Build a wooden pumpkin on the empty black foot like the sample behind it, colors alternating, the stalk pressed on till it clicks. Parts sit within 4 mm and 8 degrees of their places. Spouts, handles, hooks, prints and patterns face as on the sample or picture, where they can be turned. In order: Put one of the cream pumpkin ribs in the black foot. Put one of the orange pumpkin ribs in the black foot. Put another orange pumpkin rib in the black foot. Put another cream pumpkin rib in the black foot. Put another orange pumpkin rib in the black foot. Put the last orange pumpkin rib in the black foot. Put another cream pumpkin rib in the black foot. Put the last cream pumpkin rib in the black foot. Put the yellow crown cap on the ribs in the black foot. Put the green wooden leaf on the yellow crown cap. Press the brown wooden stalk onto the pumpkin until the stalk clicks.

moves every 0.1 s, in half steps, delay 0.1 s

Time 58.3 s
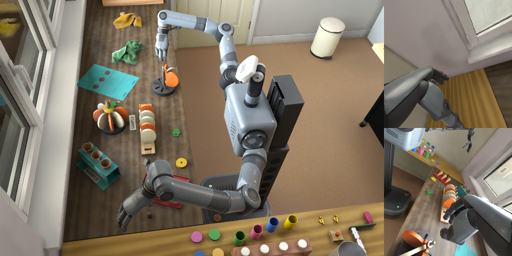C551 R467813638503600499482499402021t517528624i525565625m506565625r487540566e549768636 L458776380500600500582500558096t517513622i529394623m506393625r482393621e556771392

R496480444500494500500
R489502418500492500500
R484520402500492500500
R483528393500490500500
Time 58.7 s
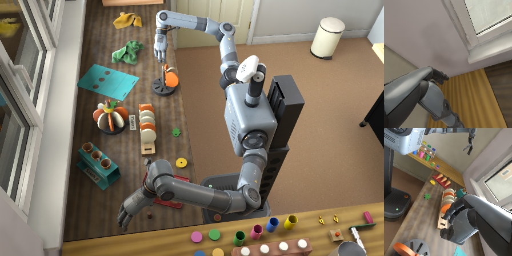C551 R465810623503600499486499401021t517528624i525565625m506565625r487540566e549767636 L458776380500600500582500558096t517513622i529394623m506393625r482393621e556771392

R486530391500490500500
R486532391498490501500
R486532391499490503500
R486532391499492503500
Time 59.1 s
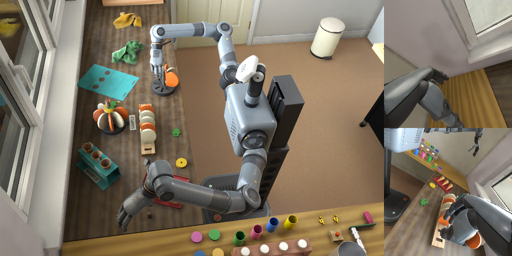C551 R461817599502600500495500400021t517528624i525565625m506565625r487540566e544766635 L458776380500600500582500558096t517513622i529394623m506393625r482393621e556771392

R485532392498492501500
R485532392498490501500t500499500i500501500m500501500
R485532389498490501500
R485530389498492501500e436492474
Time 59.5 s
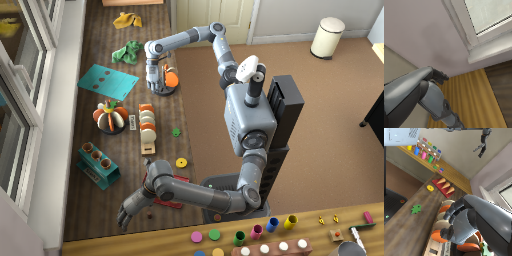C551 R458824575501600500502500400021t517528624i525566625m506566625r487540566e532766632 L458776380500600500582500558096t517513622i529394623m506393625r482393621e556771392

R485530392498490501500e432490467
R485530392499490503500e428494460
R485532392499492503500
R486532394498492501500
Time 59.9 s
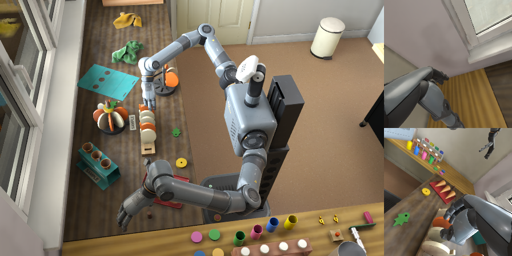C551 R454831551501600500509500400022t517527624i525566625m506566625r487540566e516765623 L458776380500600500582500558096t517513622i529394623m506393625r482393621e556771392

R486534405498492501500
R487534423498494501500
R492530453498496501500
R496522479e484498482
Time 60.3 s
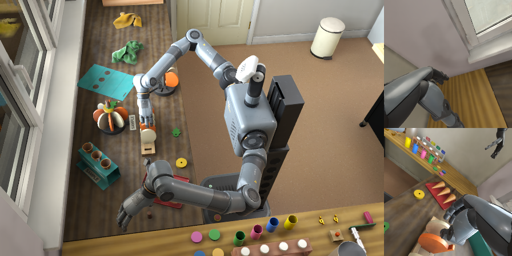C551 R451839531501600500515500401022t517527624i525566625m506566625r487540566e504767614 L458776380500600500582500558096t517513622i529394623m506393625r482393621e556771392

R499510494e495496492
R500502500
hold
hold
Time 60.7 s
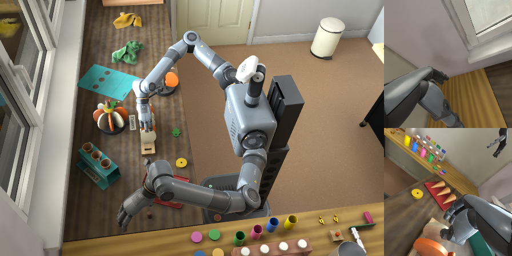C551 R451841530500600500515500401022t517527624i525566625m506566625r487540566e504767613 L458776380500600500582500558096t517513622i529394623m506393625r482393621e556771392

R500500500
hold
R500504500501500502500
R501510497504500502500
R501520497
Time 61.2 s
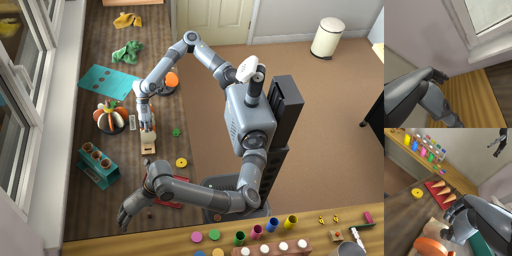C551 R451842530499600501515501401022t517527624i525566625m506566625r487540566e504767613 L458776380500600500582500558096t517513622i529394623m506393625r482393621e556771392

R499532498503500501500
R500538500t500505500i499493500m500495500
R500530500
R500518500t500505500i499493500m500494500
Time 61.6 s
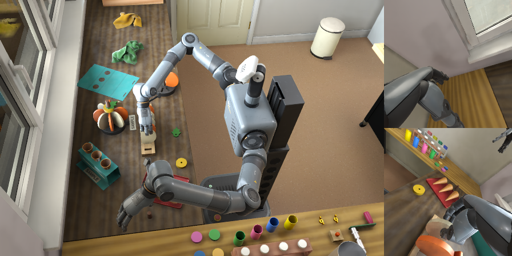C551 R451849530499600502515502401015t517531624i525561625m506563625r487540566e502769612 L458776380500600500582500558096t517513622i529394623m506393625r482393621e556771392

R501508502t500505500i499493499m500494500
Rt500504500i499493500m500494500
Rt500499500i500498500m500494500
R500500500t501508498i500496498m500497498
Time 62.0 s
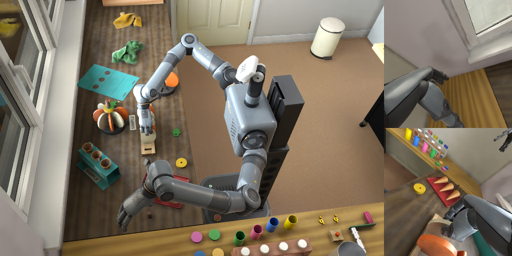C551 R451850530499600502515502401008t517532624i524556626m506557626r487540566e502770612 L458776380500600500582500558096t517513622i529394623m506393625r482393621e556771392

Rt503523492i499490495m500492495r500501498
Rt504535484i499484492m500487492r500500497
Rt505536482i498481491m500484491r500500497
Ri498480491m500483491r500500497
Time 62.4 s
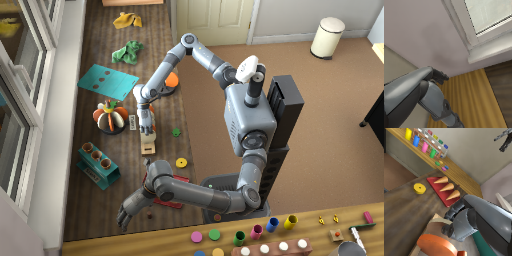C551 R451850530499600502515502401004t516535623i524556625m506556624r487540564e502770612 L458776380500600500582500558096t517513622i529394623m506393625r482393621e556771392

Rr500500497
Rr500500497
R501498502r500500497
hold
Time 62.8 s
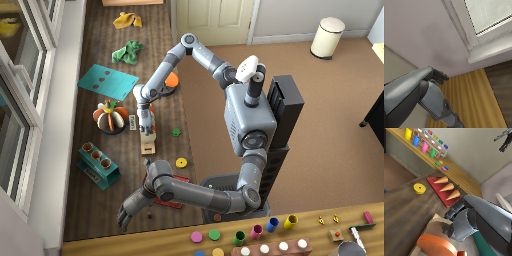C551 R451850530499600502515502401004t516536623i524556625m506556625r487540560e502770612 L458776380500600500582500558096t517513622i529394623m506393625r482393621e556771392

Rr500501498
R500498500
hold
R500498500r500501499
R500492500
